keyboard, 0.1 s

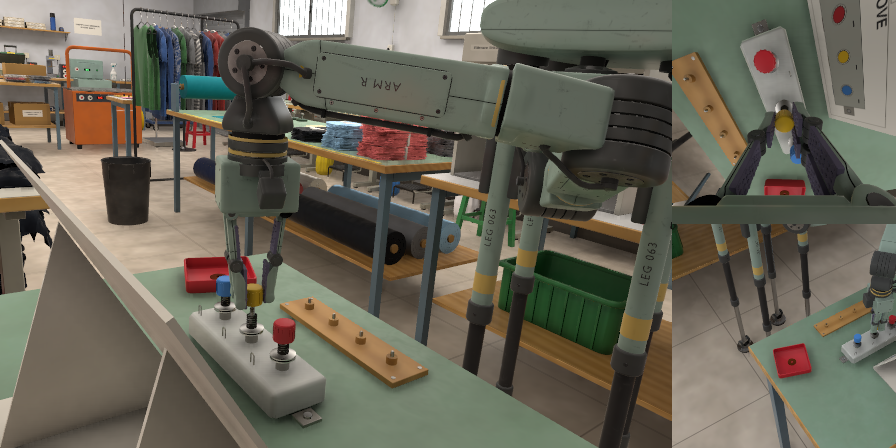R -78 240 580, 0 100 0, -95 0 -32, 21. Camera 1143, 2 27 96, 100 -7 0

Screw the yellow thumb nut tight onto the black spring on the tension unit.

> f2 s1 x9
